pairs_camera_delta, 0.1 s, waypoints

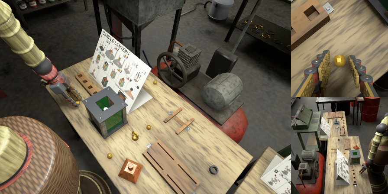R -388 20 1003, 25 58 78, 8 79 -61, 38. Camera 863, 6 -61 -79

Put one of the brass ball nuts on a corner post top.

position x=+1 y=+2 z=+3 rotation rx=+0.0 ry=-0.3 rz=+0.4
